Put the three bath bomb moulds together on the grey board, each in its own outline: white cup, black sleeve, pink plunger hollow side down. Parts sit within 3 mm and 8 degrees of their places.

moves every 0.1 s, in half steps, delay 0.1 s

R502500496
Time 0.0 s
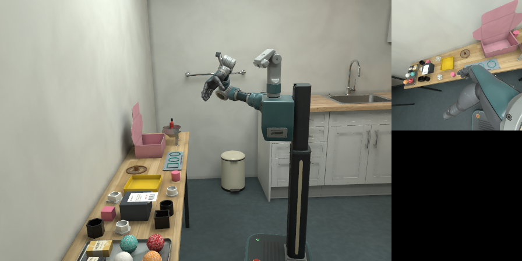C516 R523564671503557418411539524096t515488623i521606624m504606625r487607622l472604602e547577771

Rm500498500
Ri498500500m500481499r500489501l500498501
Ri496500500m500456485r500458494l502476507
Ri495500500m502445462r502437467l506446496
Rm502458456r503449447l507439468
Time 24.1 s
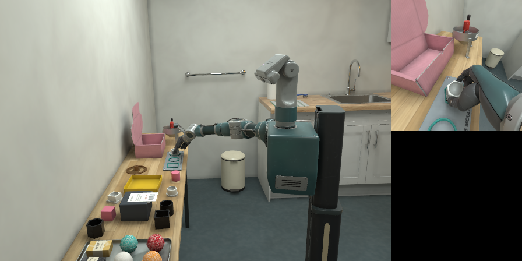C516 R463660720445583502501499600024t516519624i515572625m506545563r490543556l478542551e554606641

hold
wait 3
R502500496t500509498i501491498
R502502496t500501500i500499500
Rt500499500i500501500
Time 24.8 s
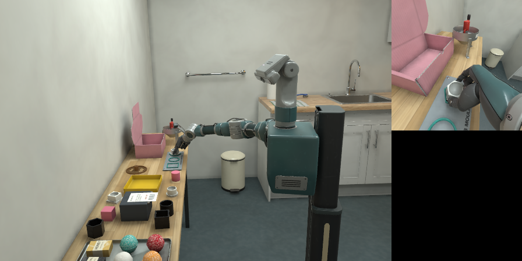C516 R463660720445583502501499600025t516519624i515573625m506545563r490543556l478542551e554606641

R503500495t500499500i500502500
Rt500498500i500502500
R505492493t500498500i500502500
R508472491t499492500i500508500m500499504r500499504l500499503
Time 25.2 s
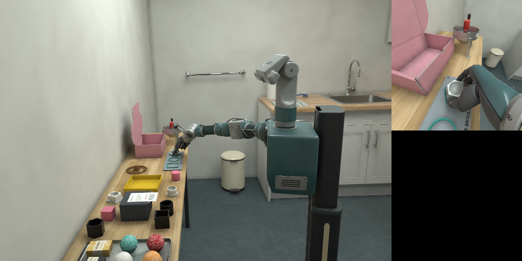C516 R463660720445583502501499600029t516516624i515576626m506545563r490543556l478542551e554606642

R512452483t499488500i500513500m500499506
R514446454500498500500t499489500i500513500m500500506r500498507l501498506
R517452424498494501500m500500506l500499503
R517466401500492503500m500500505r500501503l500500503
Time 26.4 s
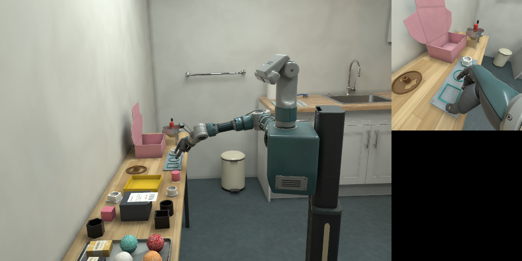C516 R470648667442581493486499599049t515503624i515590626m506544574r490541566l479540559e584597649

R511500385498488501500
R509498386498488501500
R509500386498488501500
R510498383497488503500
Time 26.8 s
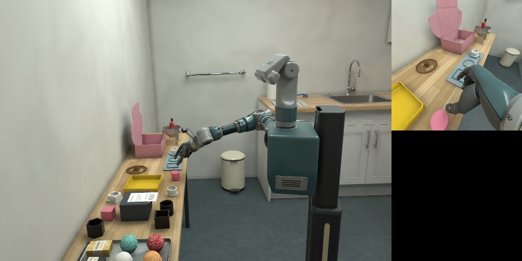C516 R472648643442580487478499597049t515503624i515590626m506544574r490540566l478539560e585597649

R510498383498488504500
R511498385500488503500e473506499
R509498386498488501500
R509498386498490501500
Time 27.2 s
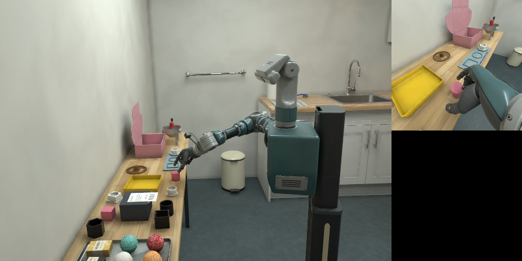C516 R474647619441579482470499595049t515503624i515590626m506544574r490540566l478539560e581600648

R509502386498490501500
R507504396498492501500
R506510410498494501500
R502514436
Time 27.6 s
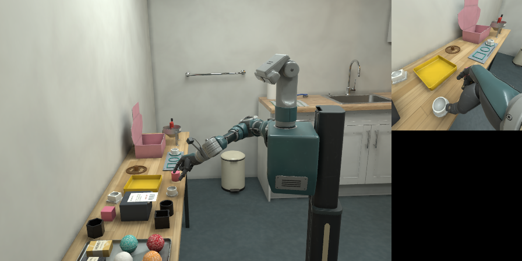C516 R476648595442578477464500593049t515503624i515590626m506544574r490540566l478539560e566606645

R499518462
R499512483
hold
hold
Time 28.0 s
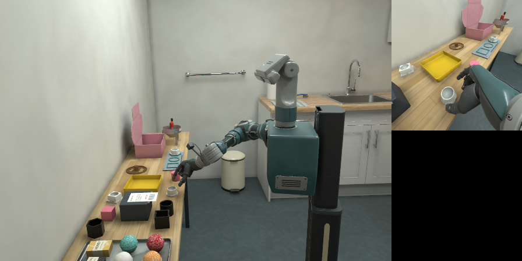C516 R475651590442578477463500593049t515503624i515590626m506544574r490540566l478539560e562609644

R495512494t500502500i500498500e493498498
R487526490t500505500i500496500
R481534487
R481536487t500504500i500496500
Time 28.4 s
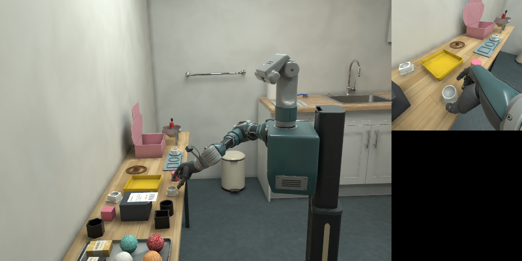C516 R473654589442578477463500593044t515506624i515588626m506544574r490540566l478539560e560610643

R481534487t500504500i500496500
R483528488t500504500i500496500
R487520490t500504500i500496500
R492512496t500504500i500495500
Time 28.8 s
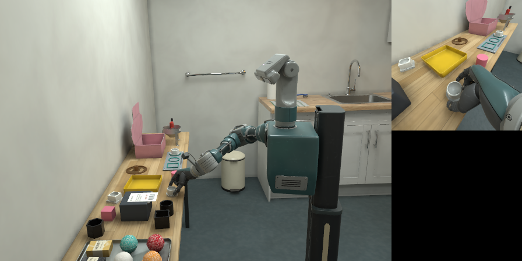C516 R469661587442578477463500593037t515511624i515583626m506544574r490540566l478539560e556614640

R497506497
Rt500503500i500495500
Rt500503500i500495500
Rt500504500i500495500
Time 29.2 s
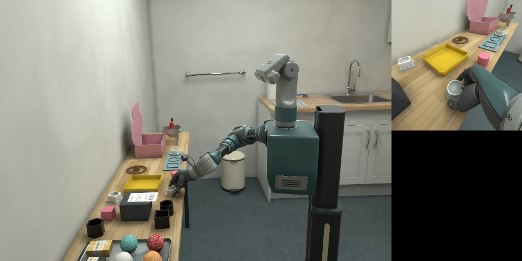C516 R469662587442578477463500593031t515515624i515577626m506544574r490540566l478539560e555615639

Rt500504500i500494500
Rt500504500i500494500
Rt500501500i500499500
Rt500506499i500494498
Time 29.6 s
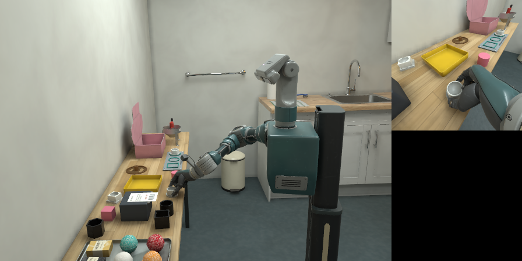C516 R469662587442578477463500593026t515517625i515573626m506544574r490540566l478539560e555615639

Rt501513498i501487497m500500497r500500497l501500497
Rt501518497i502482496
Rm500500497r500500497
Rt501519496i502483496m500500497r500500497l501501497
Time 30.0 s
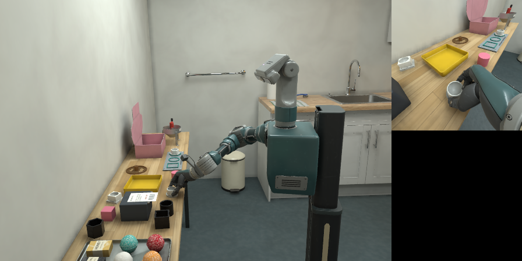C516 R469662587442578477463500593024t515519624i515571625m506544571r490540563l479539557e555615639

R502494499m500500497
R502472499t501518496m500500497r500500497
R500446503i502482496m500500497r500500497l500500498e500470510
R501432523500502500500
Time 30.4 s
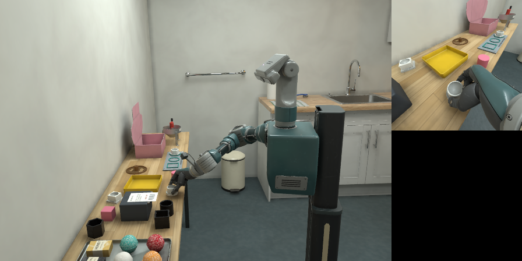C516 R468659587442578477463500593024t515519624i515572625m506544568r490540560l479540554e555615640

R498430548500506500500m500500497r500501497l500500498
R498446577500508500500
R496462596500508500500
R497480609500510500500m500501498r499501499l500501499
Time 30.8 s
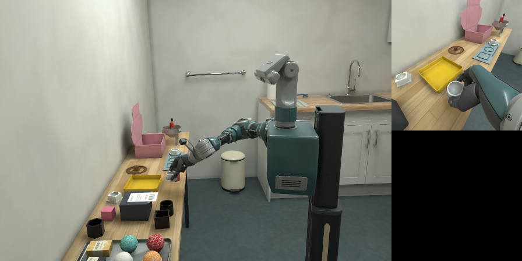C516 R468647599441578479467500594024t515519624i515572626m506544564r490541557l479540552e561607644

R497488609501512502500
R497496609501512502500e549476512
R497496609500512500500r500502499l500501499
R495496610500514500500
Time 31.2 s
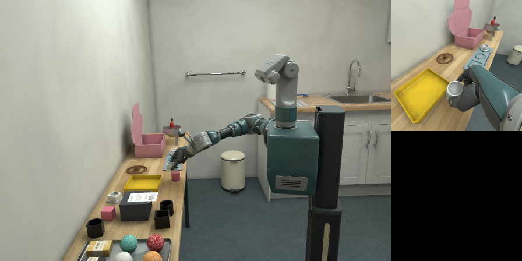C516 R466645626439578484476501597024t515519624i515572626m506545563r490542556l478541551e575600648

R497498609500514500500
R497498609503514500500
R497498609503514500500
R497498609500514500500
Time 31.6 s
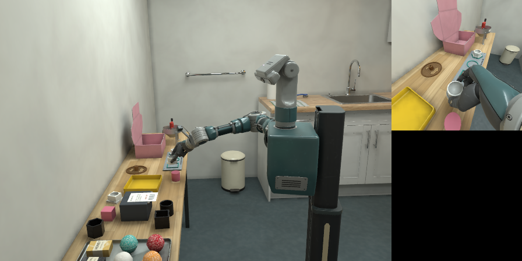C516 R465645647438578490484500599024t515519624i515572626m506545563r490543556l478542551e579599648

R497498609500512500500e503494500
R497498609501512502500e497496500
R497500606501512502500e492498499
R497506606500512500500e483504498
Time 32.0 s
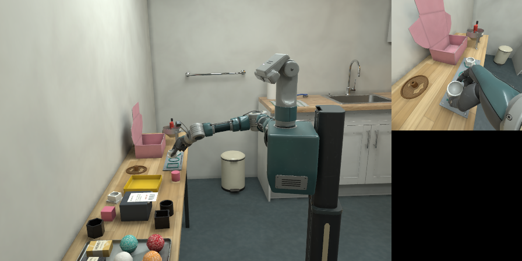C516 R464645673437578496494500600024t515519624i515572626m506545563r490543556l478542551e579598648

R496512605500512500500e476510496
R497526591500510500500e471510496
R499538568503506500500e472514494
R501542538503504500500
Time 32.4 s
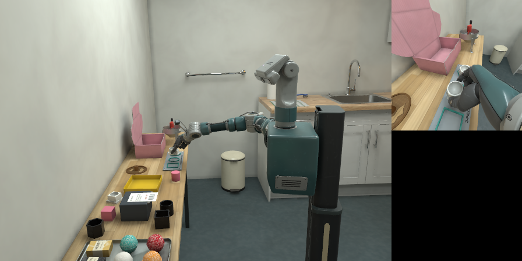C516 R463650691437578499500501600024t515519624i515572626m506545563r490543556l478542551e575600648

R502542512
R503526500
hold
R500498497
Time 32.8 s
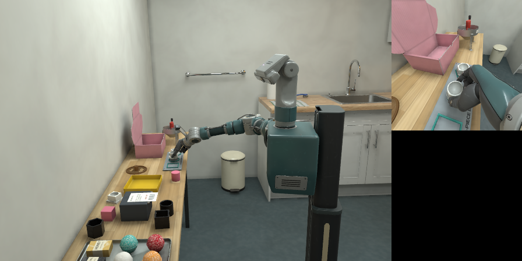C516 R463657695437578501501500600024t515519624i515572626m506545563r490543556l478542551e572602647

hold
hold
R504500499
R506504501
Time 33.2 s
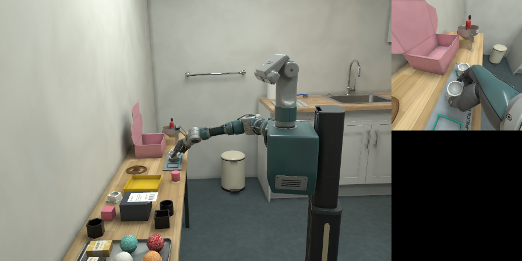C516 R463657695437578501501500600024t515519624i515572626m506545563r490543556l478542551e572602647

R507508502
R504508499
R503508497
R502506496
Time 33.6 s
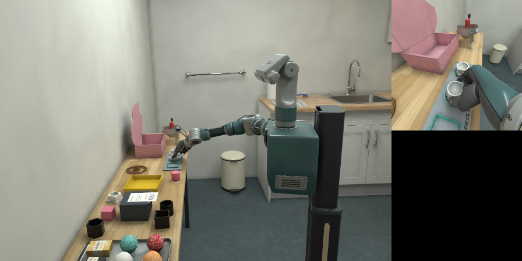C516 R463659696437578501501500600024t515519624i515572626m506545563r490543556l478542551e572603647

R500506497
R500504497
R503504497t500517496i503481495
R503504497
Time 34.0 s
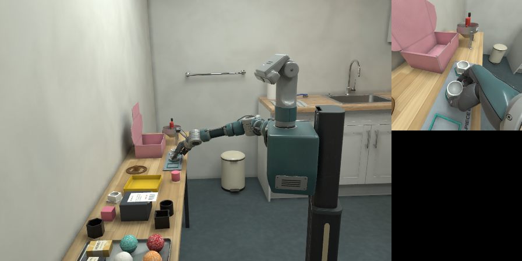C516 R463660696437578501501500600024t515520624i515572626m506545563r490543556l478542551e572604647

R502506496
R502506496
R502506496
R502498496
hold
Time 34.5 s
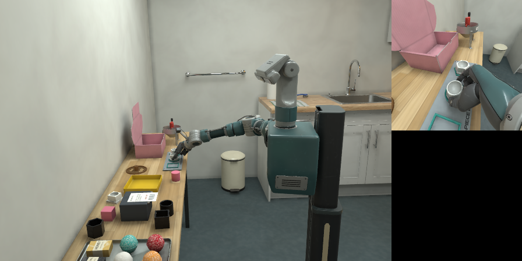C516 R463661696437578501501500600024t515520624i516572626m506545563r490543556l478542551e572604647

hold
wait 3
R502500496t500508499i501490498
Rt501500500i500499500
R502502496t500499500i500501500
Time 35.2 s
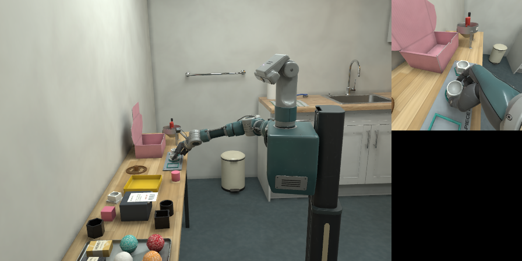C516 R463661696437578501501500600024t515520624i516573626m506545563r490543556l478542551e572604647

Rt500498500i500501500
Rt499498500i500501500
R503494497t499497500i500502500
R505476496t499490500i500509499m500499504r500498504l500499503
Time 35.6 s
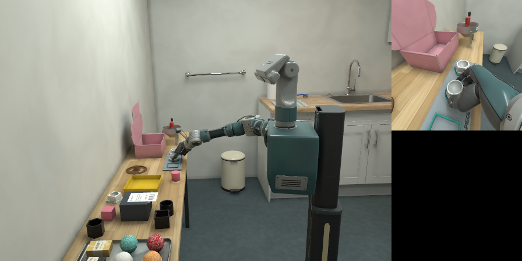C516 R463661695437578501501500600027t516518624i516576626m506545563r490543556l478542551e572604647

R504456489500498500500t499484500i499516499m500498507r500499503
R494446464500492500500t500487500m500499509r500498507l501498506
R479450437500486497500t500494500i499507500r500500504l500499503
R462464417502482496500m500501504r500500504
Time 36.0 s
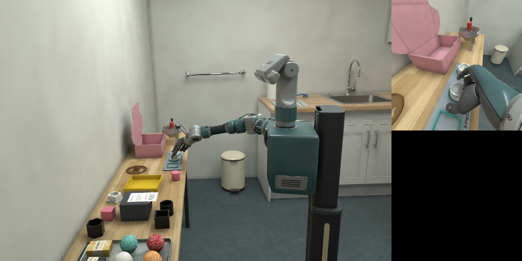C516 R463653691438578498498500600049t515503624i515591625m506543571r490541561l478540555e574602648

R451476406502476496500i500499500m500500502r500500502l500500502
R447486401501472494500m500500502r500500502
R447492401501470494500e464496494
R447494401501468494500r500499501l501500502e462496492
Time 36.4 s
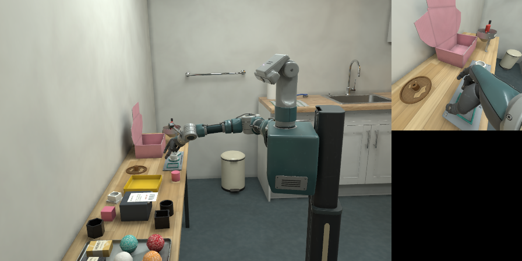C516 R453648671442581488480500598048t515503624i515590625m506543574r490541564l478540558e570602647

R445494402502466496500r500499501
R447494401502466496500
R445494402502464496500r500499501
R447494404503464495500
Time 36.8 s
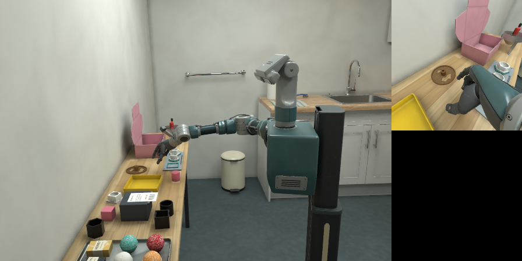C516 R440648648450583474454500589048t515503624i515590625m506543574r490540565l479539559e559602644

R447494404503464495500
R448494403503464495500e441498476
R447494401503464495500e437496471
R445494402505466496500e436498467
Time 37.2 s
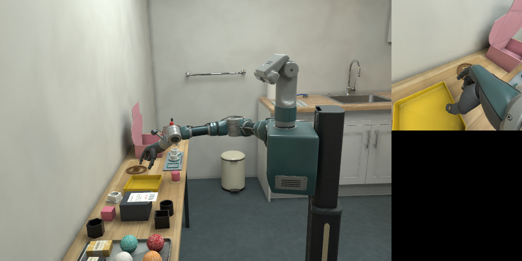C516 R430647630461585466435500576048t515503624i515590625m506543574r490540566l479540559e551602641

R446496400505466496500e431500461
R446494400505468496500
R446494400505470496500
R447496401504472499500
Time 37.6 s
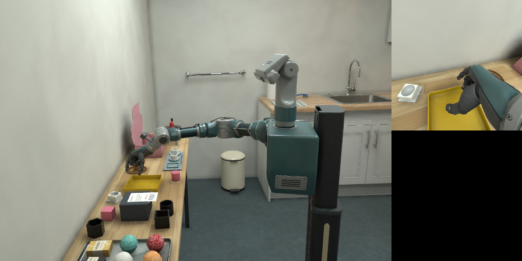C516 R419646609472588460418501558048t515503624i515590625m506543574r490540566l479540559e537602633

R448498403504474499500
R453502409503478497500
R459504419502484499500e446500441
R471512443501492502500e464502457
